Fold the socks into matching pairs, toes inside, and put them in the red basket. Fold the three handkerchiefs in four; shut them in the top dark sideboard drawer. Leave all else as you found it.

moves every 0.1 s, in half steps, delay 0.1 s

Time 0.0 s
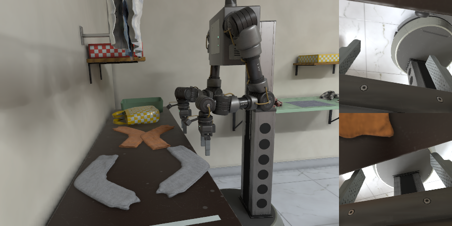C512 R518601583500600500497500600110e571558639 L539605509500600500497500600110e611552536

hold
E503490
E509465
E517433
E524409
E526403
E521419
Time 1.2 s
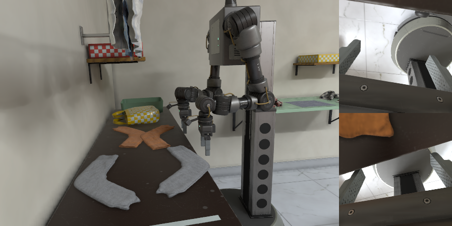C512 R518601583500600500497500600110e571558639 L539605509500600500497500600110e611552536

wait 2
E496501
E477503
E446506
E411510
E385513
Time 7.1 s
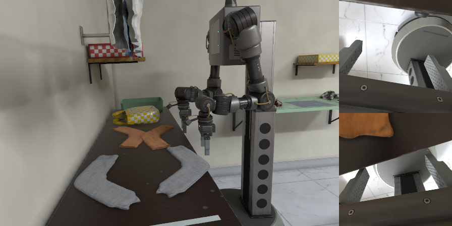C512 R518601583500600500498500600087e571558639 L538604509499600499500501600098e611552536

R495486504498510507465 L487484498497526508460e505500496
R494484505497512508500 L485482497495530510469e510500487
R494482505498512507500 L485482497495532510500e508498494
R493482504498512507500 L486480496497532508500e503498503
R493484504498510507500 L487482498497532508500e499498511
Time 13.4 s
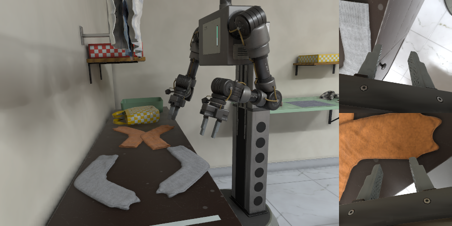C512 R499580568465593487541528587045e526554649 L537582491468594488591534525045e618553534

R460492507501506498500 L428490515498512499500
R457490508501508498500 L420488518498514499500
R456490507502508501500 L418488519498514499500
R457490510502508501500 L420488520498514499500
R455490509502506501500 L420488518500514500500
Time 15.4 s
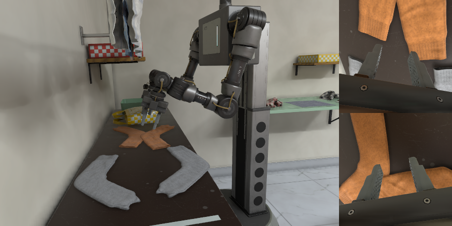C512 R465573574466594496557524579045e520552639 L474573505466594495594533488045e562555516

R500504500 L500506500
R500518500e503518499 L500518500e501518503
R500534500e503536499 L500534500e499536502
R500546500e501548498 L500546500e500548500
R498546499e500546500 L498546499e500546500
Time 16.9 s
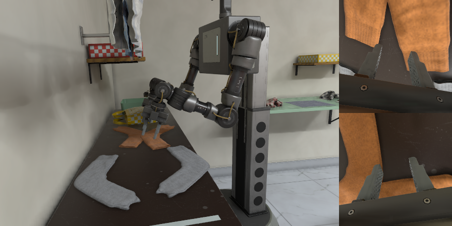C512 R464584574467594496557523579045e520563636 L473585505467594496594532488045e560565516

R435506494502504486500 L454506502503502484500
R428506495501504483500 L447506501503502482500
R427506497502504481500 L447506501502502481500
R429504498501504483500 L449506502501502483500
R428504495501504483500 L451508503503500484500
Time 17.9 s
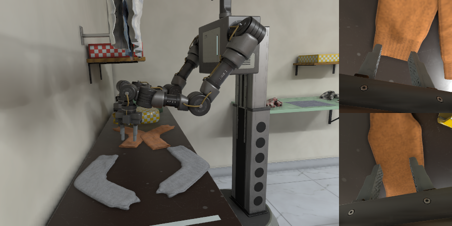C512 R429588572495600499565504576045e497543610 L449588506495600499599505486045e527546512

R459504500501502492500 L471506501501502492500
R478502499 L487502501
L496498500500500500500
hold
hold
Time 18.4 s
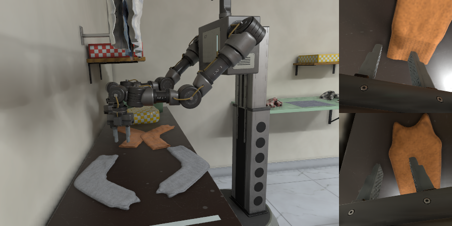C512 R422589572501600499566500575045e491536608 L444590506500600500599500485045e521541512

hold
R501508503 L501510503
R505516504 L504516506
R506520507 L505520509
R506518507 L505518509
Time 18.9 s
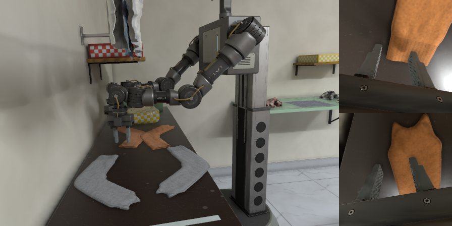C512 R423591573500600499566500575045e492537608 L444591507500600500599500485045e522541512

R505514504
L501506503
hold
hold
hold
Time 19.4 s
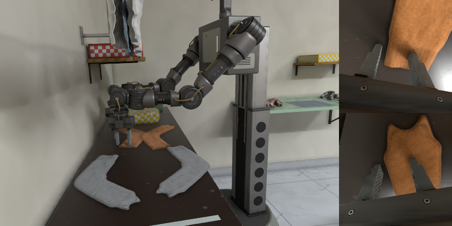C512 R423594573500600499566500575045e493538609 L445594508500600500599500485045e522542512

R500502500 L502502501
R500504500 L502506501
R500506500 L500508500
R500508500 L500508500
hold
hold
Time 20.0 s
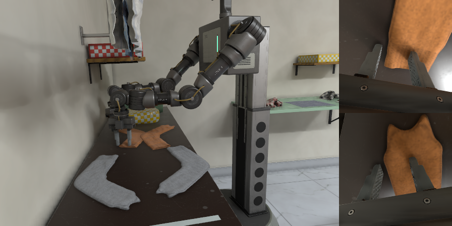C512 R423594573500600500566500575045e492537609 L445594508500600500599500485045e522542512

hold
R500504500500500500497 L500506500500500500497
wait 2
R500504500500500500497 L498506499502500501497
hold
R498504499500500500497 L498506499500500500497
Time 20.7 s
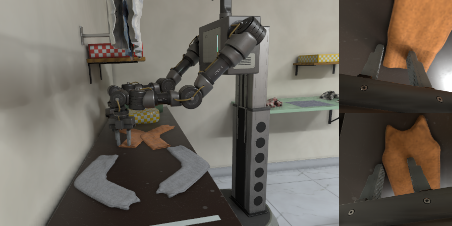C512 R424594573500600500566500575039e492538609 L445594508500600500599500485039e522541512

hold
R498504499500500500497 L500506500499500502497
hold
R500504500500500500497 L500506500502500501497
hold
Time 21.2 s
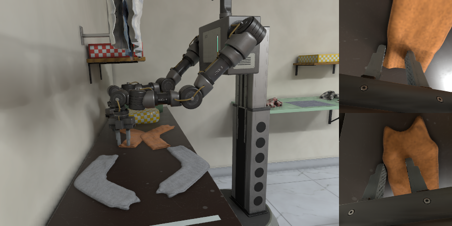C512 R423594573500600500566500575031e492537608 L445594508500600500599500485031e522542512

R500504500500500500497 L498506499500500500497
hold
R500504500500500500497 L498506499500500500497
hold
R500504500498500499497 L500506500500500500497
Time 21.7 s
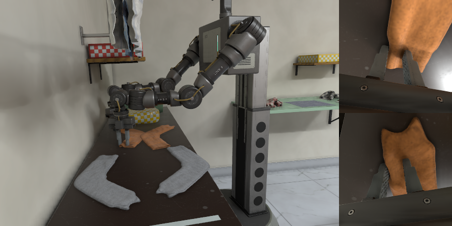C512 R423594573500600500566500575025e492537609 L445594508500600500599500485025e522541512

hold
R498504499500500500497 L500506500501500503497
hold
R500504500500500500497 L498506499500500500497
R500504500
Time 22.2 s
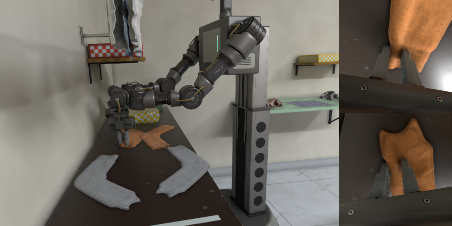C512 R423594573500600500566500575019e492537608 L445594508500600500599500485020e523542512

R500506500500500500497 L498506499500500500497
L500506500
R500504500500500500497 L500506500500500500497
hold
R498504499500500500497 L498506499500500500497
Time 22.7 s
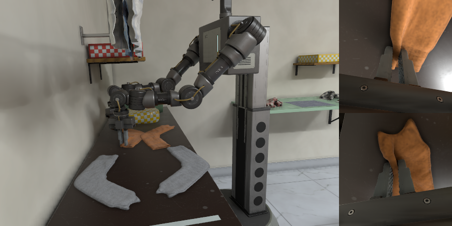C512 R424594573500600500566500575011e492537609 L445594508500600500599500485012e522541512

hold
R500504500500500500497 L500506500502500501497
hold
hold
hold
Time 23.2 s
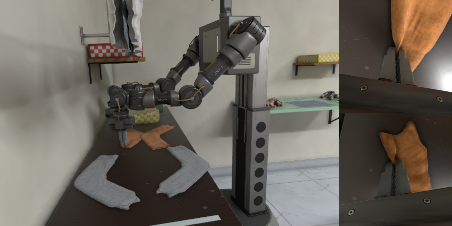C512 R423594573500600500566500575003e492538609 L445594508500600500599500485004e522542512

hold
R498494499498502506500 L500496500499498506497
R500482500495506511500 L500484500499496513500
R500468500491508520500 L500470500497494523500
R504458500491510526500 L500458500496494529504
R504458500489512530500 L500458500497492532500
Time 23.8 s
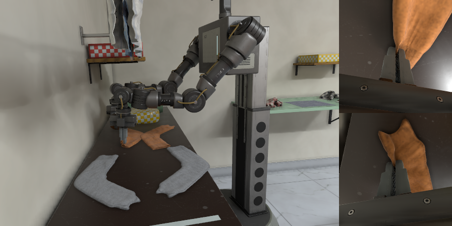C512 R423589573488599496569512572003e498544612 L445589508487599499598513488003e529547513

R503462499487514529500 L499460502498490530500
R500468500486514527500 L497466501500490530500
R500468500486514527500 L497468501500490530500
R503468499486514527500 L497470501500490530500
R504466500486514527500 L498468504500490530500
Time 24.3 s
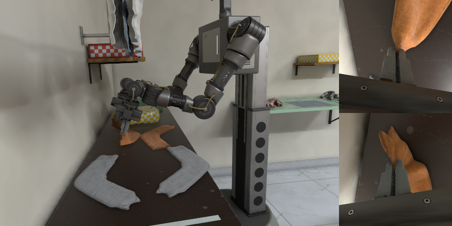C512 R424581573466593488571534562003e505551618 L444581508464593496593536496003e537554513

R504466500484514526500 L499466502502490531500
R504466500484514526500 L499466502503488529500
R505466498483514525500 L498466504504488530500
R507466499481514524500 L499466502504488530500
R509464500481514524500 L501464503505490528500
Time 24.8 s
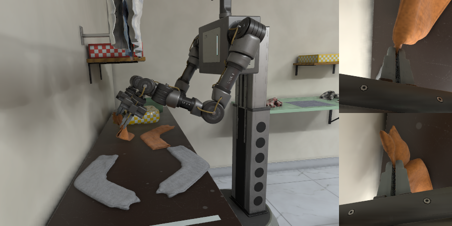C512 R425573573445581482568556547003e509557628 L444573509442581493581558505003e546559509

R513464499481516524500 L504462502506488527500
R517462501480516522500 L507462505507488525500e527510477
R520462500479514519500 L509464504508490523500e524508475
R520468500480510515500 L509470504507492518500e519504476
R515478500486508512500 L506476501505494513500e511500474
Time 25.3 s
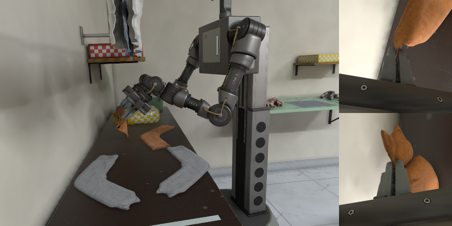C512 R430563573427565477559576526003e506556644 L446563510426566491565575516003e554562502

R509488500492504508500 L502486501503496508500e506500487
hold
hold
hold
hold
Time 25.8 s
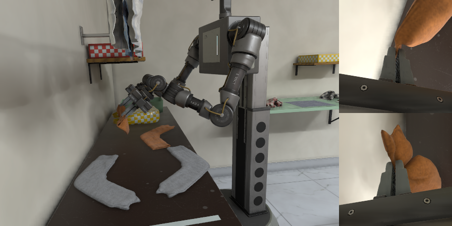C512 R431561573425561476557579522003e503554647 L446561510424564490562576519003e555562500

hold
hold
hold
hold
hold
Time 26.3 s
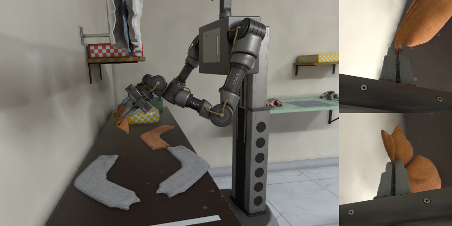C512 R431561573425561476557579522003e503554647 L446561510424564490562576519003e555562500

hold
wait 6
R503500499 L503500499
R511498496499502497500 L506498496498502499500
R522494494500502496500 L511496490497502497500
R535492489499504493500 L515494485496504494500
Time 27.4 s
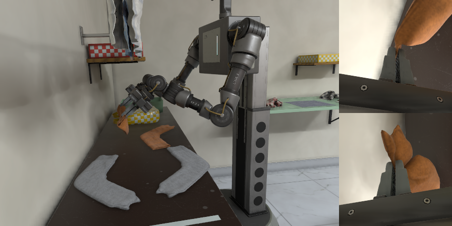C512 R432561572425562476558578521003e500552648 L447561509424564490562576517003e556562500

R547492488497504492500 L521496483494506493500
R550496489496504489500 L525496482494506493500
R553498493497504488500e441440510 L528498481494506493500
R554500491498506488500e450444505 L529498484494506493500
R553498494498506490500e456448501 L530500487494506493500
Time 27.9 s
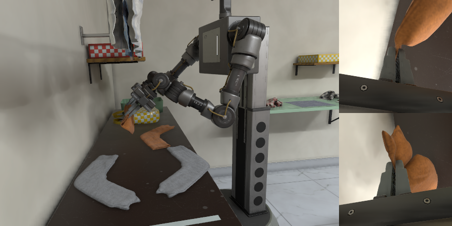C512 R442560570429566477564575518003e486540651 L451560505427568491567574512003e558564506

R554500495497504488500e467462495 L529500489494504493500
R554502497496504489500e475470492 L531502489496504494500
R553506499498506490500 L533504490498502495500
R552508501497508492500 L534508493502498496500
R553512503497506492500 L535512495502496494500
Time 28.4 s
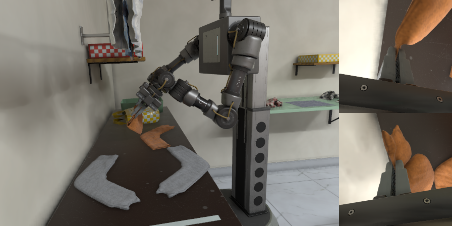C512 R456560569434572479571569513003e477528650 L460560502431571491571570507003e562566511

R553514503497506492500 L537516494502498494500
R550518504496506489500 L537516496502498494500
R550518504496508489500 L536520498502496494500
R550524506496508489500 L534522497503494493500
R546526505497508492500 L534528497503494493500
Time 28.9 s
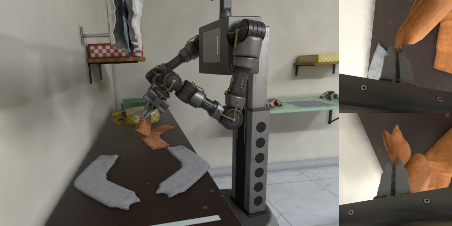C512 R469564570438576480576564506003e475526648 L469565501434575491574566510003e570568513

R543532506497508492500e502504490 L533532499503492493500
R543532507495508491500e504506491 L533534499503492493500
R543534508496508489500e509514495 L533534499503492493500
R541536507496508489500e510516491 L530536502503494493500
R539538506496508489500e497496472 L528536501501494492500
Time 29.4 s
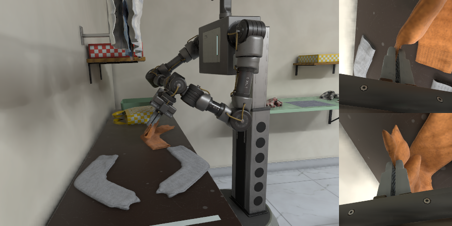C512 R479572571442579481581559499003e476527646 L476572501439579489577562516003e576569508

R539540506496508489500e477460431 L528540501504494491500
R533542505498508490500e475452413 L526542500503492493500
R527542507498510490500e492476429 L524544500503492493500
R527546507498512488500e514522478 L522548499501494492500
R525546507497512488500e530552515 L520546504503494493500
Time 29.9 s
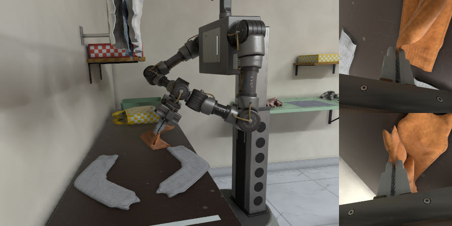C512 R488583573448583483585551490003e474523632 L483583501446583487580556523003e585568500

R519540506496510489500e534558532 L515538505
R514530504497508492500e529544530 L511530505501496498500
R506516502e517524516 L506518501501498498500
Re506508507
hold
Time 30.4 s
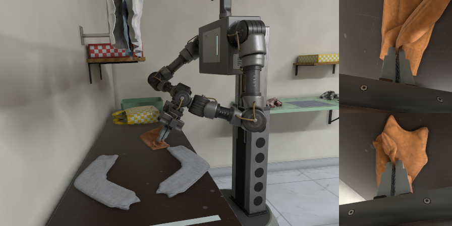C512 R492590574452587485588545484003e480532637 L486590501448584486581553526003e587567495

hold
hold
hold
R501500498
R501500498
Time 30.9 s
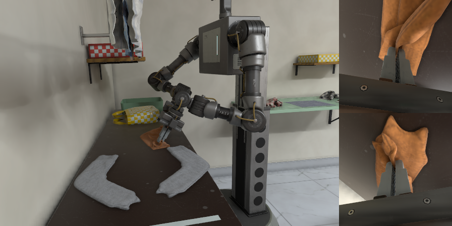C512 R491590574452587485588545484003e480532637 L486591501449585486581553526003e587568496

R501500498
hold
hold
R496488498499498502500 L497488501499500502500
R492476499500496504500e487480501 L494476499498502504500
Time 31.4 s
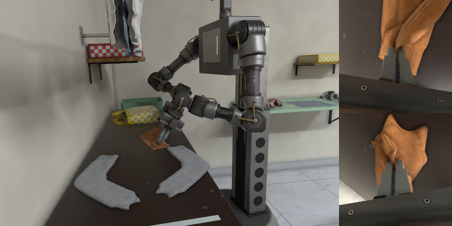C512 R492590574452587485588545484003e480532637 L486590501449585486581553526003e587568496

R485462495501492507500e472456484 L487462499498506506500
R478456495502490510500e463436460 L482454501498508506500
R474450495503490512500e460430461 L480450502497508507500
R471452496503490512500 L477452499497506507500
R470456494502490512500e483468510 L475456498499506508500
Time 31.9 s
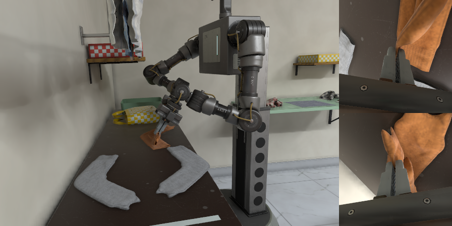C512 R486579572446582482584553492003e472519631 L482579501443581487579558520003e583568501

R467458495502488512500e488480528 L472456499499508508500
R467460496502490512500e492490534 L471458501497508507500
R464462498502492510500e494496534 L470462500497506507500
R459462493502494510500e496498535 L467462496498506506500
R457464493502494510500e496494529 L464464498499504506500
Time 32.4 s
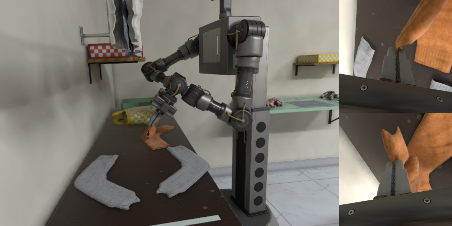C512 R478570571441578479580560499003e470516637 L475570501438578489576563515003e576569508

R454468495502494512500 L461466500498504506500
R451470496500494511500 L460470502498506506500
R448476495500494511500 L456478501498506506500
R448486495500494509500 L454486502498504506500
R444494493502496505500 L448494499498502504500
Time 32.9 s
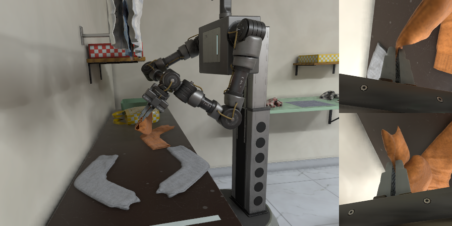C512 R467563570436573477575567503003e469515643 L465563501434575491574566510003e566567513

R440500492503496503500 L444498500
R442504492e547576518 L445504500
R449508497503498503500e552578516 L454508500
R469518502502500501500e551570513 L474516500501500498500
R491526505499502497500 L491524500500500496500
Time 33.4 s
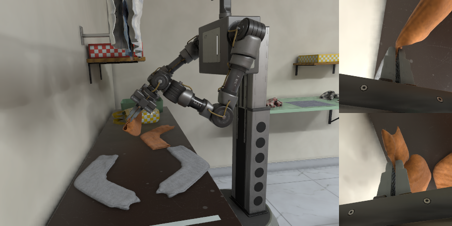C512 R453564569435573477573568507003e481534649 L452564501434575491574567510003e555563511

R509532504498504495500 L506530501500500496500
R514530502 L512530498500500496500
R511520500 L510520498
hold
hold
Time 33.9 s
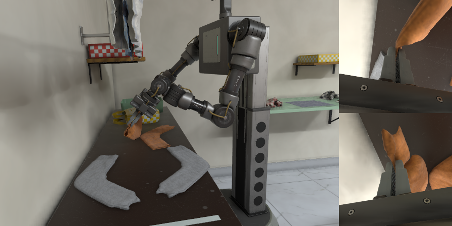C512 R455570569437574477575566505003e485539649 L454570501436576491576565510003e557564510

L500500500
hold
R500500500
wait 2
R509494500 L506494501
R517490501 L513490499
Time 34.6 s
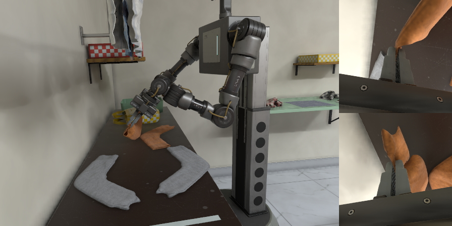C512 R455570570437574477575566505003e484538649 L454570501436576491576564510003e557564510

R527484503502498501500 L522486499501500503500
R538484503503496499500 L529484499
R541486505 L532486501500500504500
R543490506503498499500 L533488499498500504500
R541494505 L535496500
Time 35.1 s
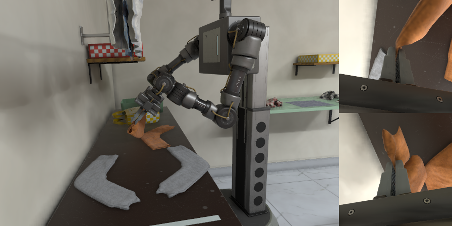C512 R461567570437574477575566507003e477528649 L459567501435575492575566510003e561565513

R541498505502500496500 L535498500500498500500
R542504503499502493500e489484484 L537506501501496498500
R544510504498504490500 L538508499500494496500
R542514503498506490500 L538514499501494494500
R541518505500508489500 L536518498501494492500
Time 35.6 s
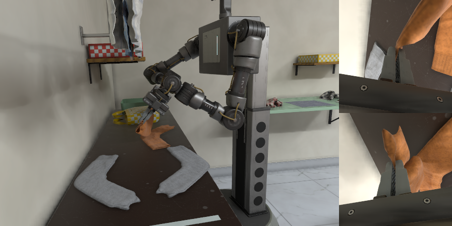C512 R473567571440577478578563505003e472522646 L469567501436576489575565512003e570568509

R540520504500508491500 L534520502503494493500
R539522506498506490500 L534522502502494494500
R535524504498506490500 L534524502502496494500
R535526504498506490500e509516493 L532526501502496494500
R527524503499506493500e508512492 L525524502502496494500
